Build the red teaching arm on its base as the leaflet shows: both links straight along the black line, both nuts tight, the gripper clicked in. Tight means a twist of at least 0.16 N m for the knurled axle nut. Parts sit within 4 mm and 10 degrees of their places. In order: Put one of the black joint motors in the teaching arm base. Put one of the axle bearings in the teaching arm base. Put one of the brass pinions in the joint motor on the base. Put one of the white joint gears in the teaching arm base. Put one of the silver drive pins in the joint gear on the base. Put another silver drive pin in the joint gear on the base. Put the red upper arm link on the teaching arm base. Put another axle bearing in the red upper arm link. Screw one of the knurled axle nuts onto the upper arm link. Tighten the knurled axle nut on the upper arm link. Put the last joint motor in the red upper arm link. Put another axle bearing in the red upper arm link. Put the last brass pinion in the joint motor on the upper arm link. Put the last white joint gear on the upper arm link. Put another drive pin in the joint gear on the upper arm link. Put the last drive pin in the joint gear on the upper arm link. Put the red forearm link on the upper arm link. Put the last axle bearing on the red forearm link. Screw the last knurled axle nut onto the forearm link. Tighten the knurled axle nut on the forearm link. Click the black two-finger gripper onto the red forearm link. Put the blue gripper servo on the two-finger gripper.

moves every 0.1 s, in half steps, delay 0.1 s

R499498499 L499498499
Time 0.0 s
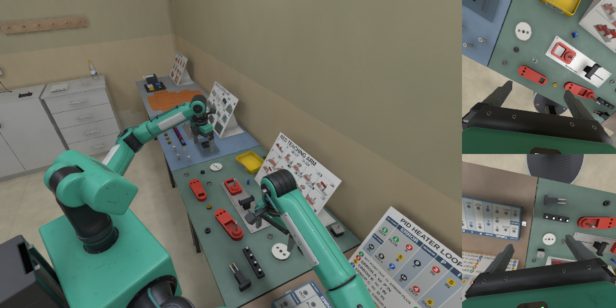C536 R527665365500600500429500571110e564650291 L460662492500600500571500430110e376647486

B501503498
B503511493
B506522486
B509533479
B512543473
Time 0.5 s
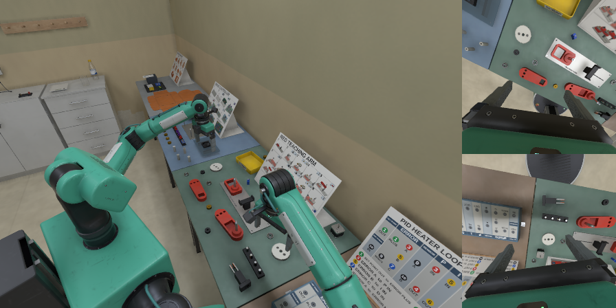C536 R526665367500600500431500573110e561650292 L462662495500600500569500428110e377647490

B514552467
B517558462
B518563459
B519566458
B519567457
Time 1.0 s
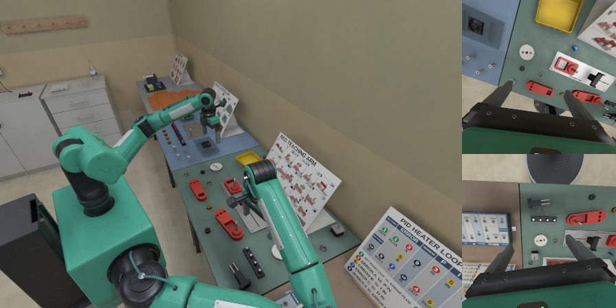C536 R515665378500600500441500581110e542650299 L469662514500600500560500420110e384647517

B520565458
B518562460
B516557464
B514550468
B512541474
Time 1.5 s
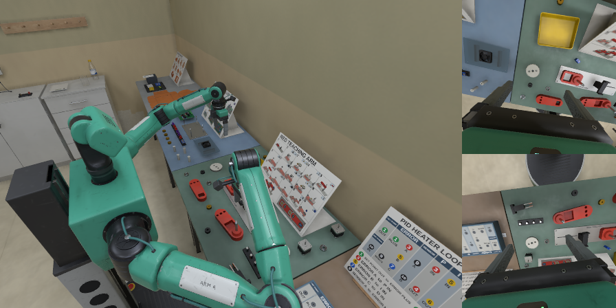C536 R506664393500600499453501588110e521650310 L479663534500600499548499412110e396647549

B508531480
B505519487
B502508494
hold
hold
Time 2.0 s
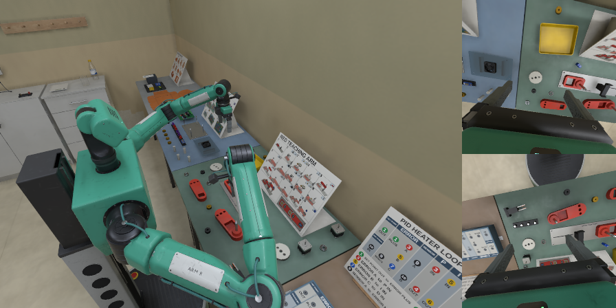C536 R503664397500600499458501591110e512650315 L484663540500600499543500410110e403647562

hold
hold
hold
hold
hold
hold
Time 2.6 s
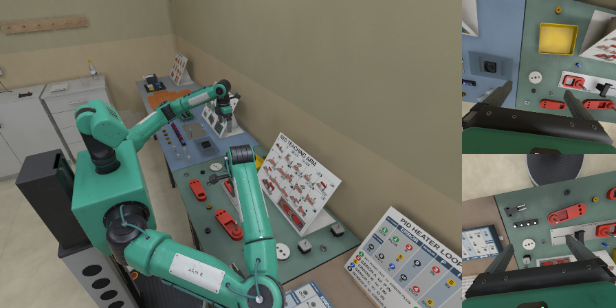C536 R503664397500600499458500591110e512650315 L484663540500600500543500410110e403647562

R497500500
R492500503503504503500
R485502508506508508500
R479504511508510512500e498504496
R472504516509514517500e498498490
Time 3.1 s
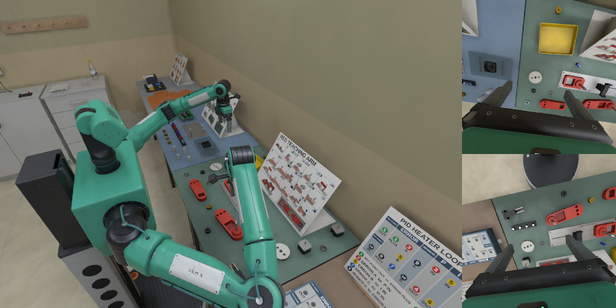C536 R501665398496600502461496592110e512651315 L484662539500600500543500410110e403647562

R464504519511518521500e497504492
R456502522514524526500e494504489
R449500527514528532500e494506486
R443494530515534537500e492504485
R439490531514538545500e492510485 Le504500498
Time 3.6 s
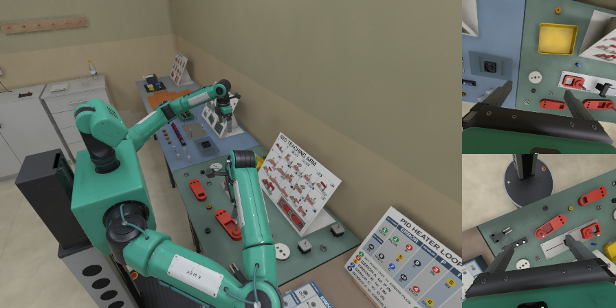C536 R491666404476596516483480597110e511651312 L484662539500600500543500410110e403647562

R437480534511544553500e489506479
R434470537509548559500e490508478 Le506506500
R436456542505552566500e489504479
R441448541500554575500e489512479
R451434542497558584500e485508478
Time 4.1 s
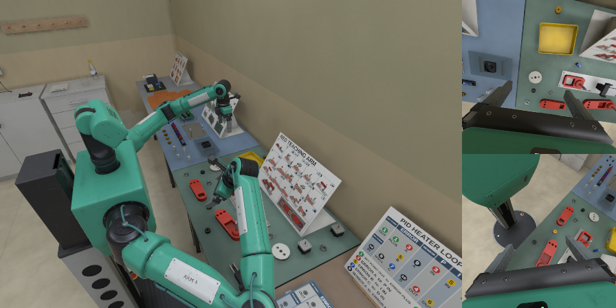C536 R475659414444573539536479591110e508652307 L484662539500600500543500410110e403647562

R464424543491560591500e485512475
R480414544485560600500e483506474
R500410545482560610500e482506473
R522408544479558616500e482506475
R548408543477554622500e485510478
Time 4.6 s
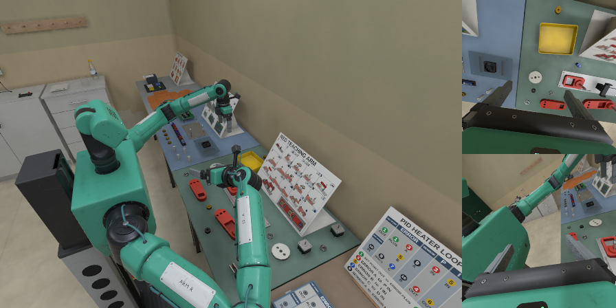C536 R470639426430522568570542558110e504653300 L484663539500600500543500410110e403647562

R571416540478550623500e486506479
R591428536480548624500e488502484
R606442531482546621500e491502486
R616460527485544618500e496498496
R619480521486544614500
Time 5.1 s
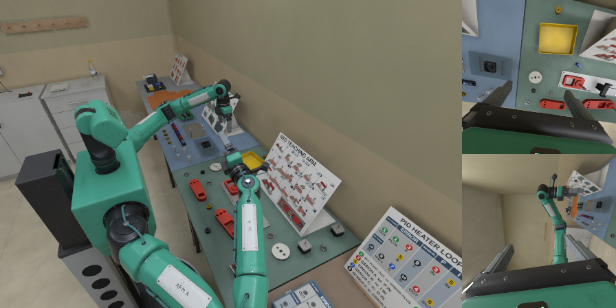C536 R491620436468479592504597523110e501654295 L484662539500600500543500410110e403647562

R617500517487542610500
R611524511486542606500
R601546505483542603500e508490510 Le506500497
R586566494478542599500e507490507
R567584485475540596500e508490510
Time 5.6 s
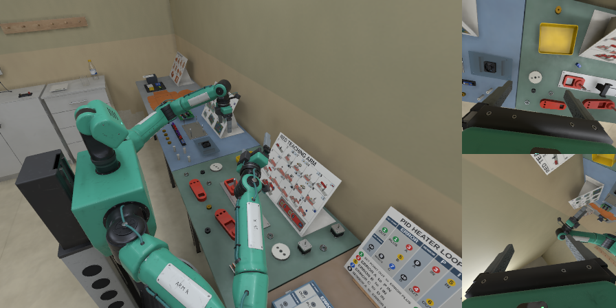C536 R520625439523489597428565524110e501652296 L484663539500600500543500410110e403647562

R548592476475540591500e508486510 Le501494499
R528598466472540585500
R512598457469540579500
R496590448467538575500
R480584442465536568500
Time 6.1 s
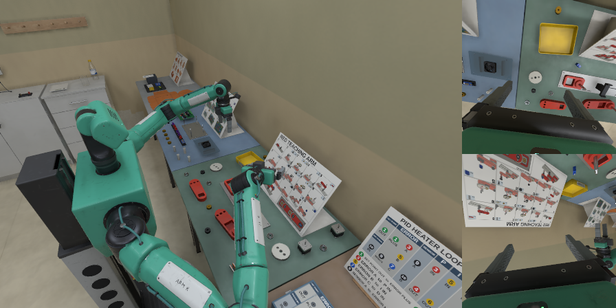C536 R530650432544541580411506545110e502648297 L484662539500600500543500410110e402646562

R468574436462534563500e506478508
R460564431462534557500e505472510 Le507506498
R454552429463532550500e503476508
R451540429463528544500e503478508
R450530430462524539500
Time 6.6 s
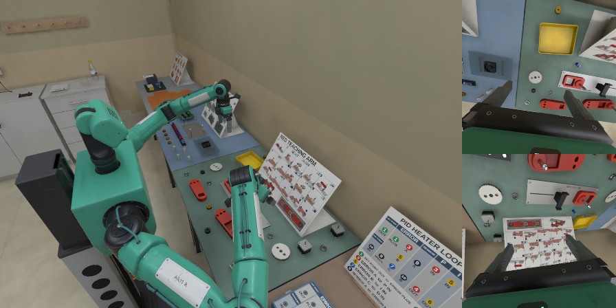C536 R521668415531582548432483572110e502643298 L484662539500600500543500410110e403647562

R450518433464520534500
R451512437468518530500
R456504441469516526500
R460500445473514521500
R466496454475512518500
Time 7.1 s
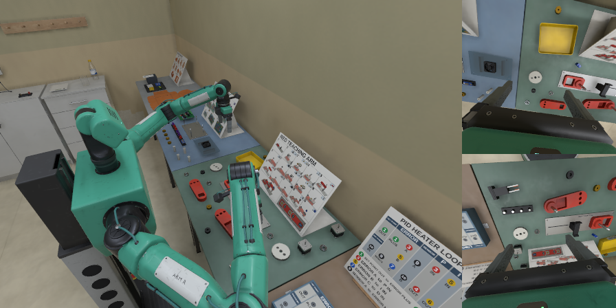C536 R509672398511598517450490586110e502639298 L484662539500600500543500410110e403647562

R471494460479508514500
R477494469482506511500
R482496475486504509500e500488503
R488496484492504506500
R494496492496502502500
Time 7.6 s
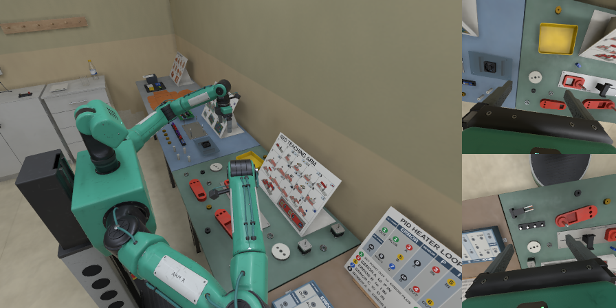C536 R503671389500600501456499590110e502637299 L484662539500600500543500410110e403647562

hold
R497498500
hold
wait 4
R496498499
hold
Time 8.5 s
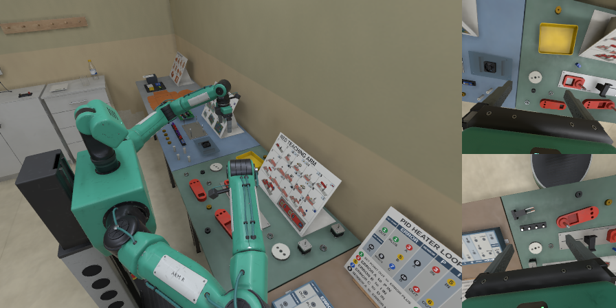C536 R503671389500600500457500590110e502636299 L484662539500600500543500410110e403647562

hold
hold
R514502499 L491512498e492498503
R533508500500500500460 L484530494500502500460e476492508
R549522496499500501460 L483552492500510500460e465490512
R562536491500500500460 L483568492500520500460e462490512
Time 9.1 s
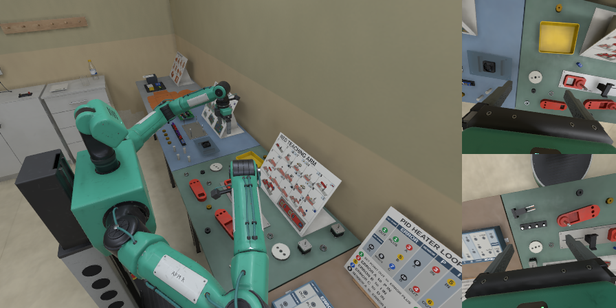C536 R506672389500600500457500590109e502637299 L483666539500600500543500409110e400646563

R573550488500500500468 L480582493500528500500e462500512
R580558489 L473588491500534500500e462518512
R585562496 L460588491500536500460
R589560502 L447580490499538499460
R590556508 L434566486499538499500
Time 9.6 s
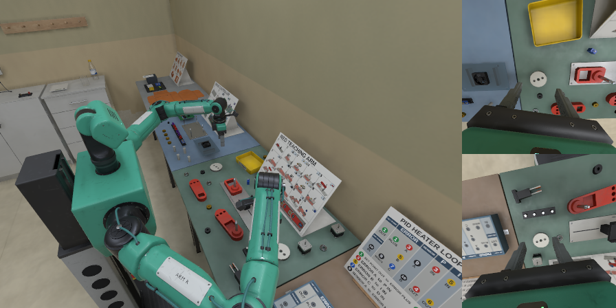C536 R526685387499600500457500590055e503643299 L477687537500600500519500402062e390649566

R591552512e524512536 L423556484500538500500
R591550515 L415546480500536500500
R592548518 L411540476500536500500
R586548521 L411538473500538500500
R578544521 L412536472499538501500
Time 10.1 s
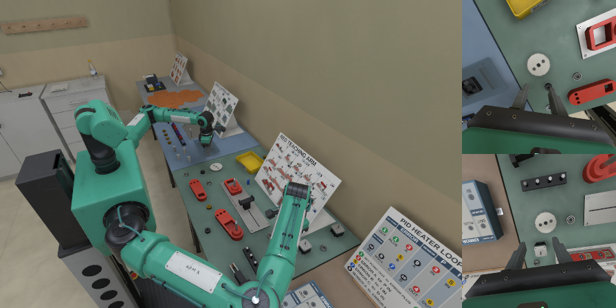C536 R550699390499600500457500590055e508648308 L457702532501600500485500401041e371654569

R560538517 L414536470499538501500
R543532512 L412536469499536501500
R526524507 L416536468500534500500
R513518504 L422536470500530500500
L438534473500524500500
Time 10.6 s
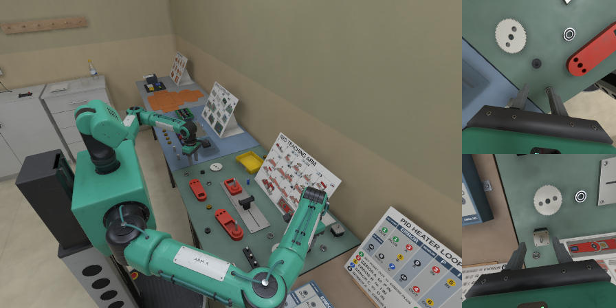C536 R564708394499600500457500590055e513652317 L435712524500600500453500411041e352655567

L454530480499516501500
L471524487499508501500
L484516494
L493508496
hold
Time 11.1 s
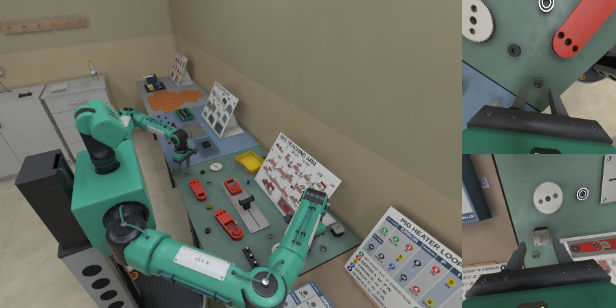C536 R565710395500600500457500590055e513652318 L425719520500600500442500418041e344655566

hold
L499498499
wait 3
L497498497
hold
L497498500
hold
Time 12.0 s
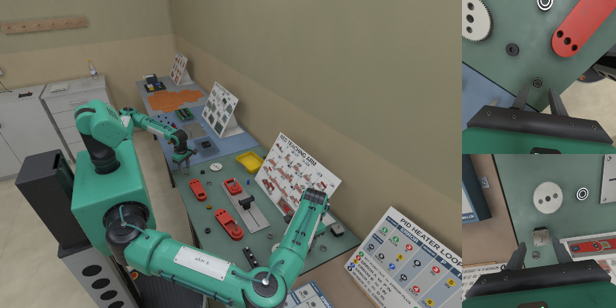C536 R565710395500600500457500590055e513652318 L424719520500600499443499418041e344655566

L499498499
R500502500e505496510
R502506504500502500500e503496508
R502512507
R502522507501502499500
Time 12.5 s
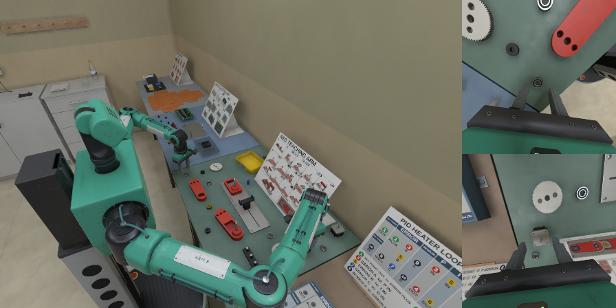C536 R565711395500600500458500591055e513652318 L424719520500600499443499418041e344655566

R502526504
R500528500
R499526499
R499528499
R499526499
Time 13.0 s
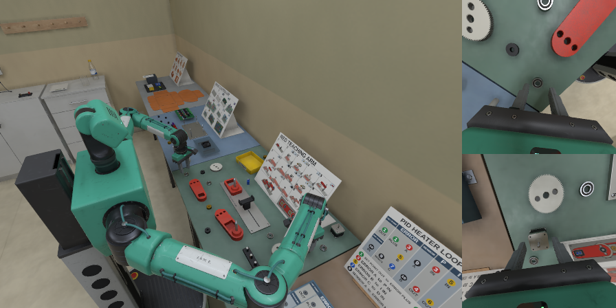C536 R566718396500600500458500591055e514655319 L424719520500600499443499418041e344655566

R499520499
R499510499
hold
hold
R499498499501500501460
R499500499501500501460
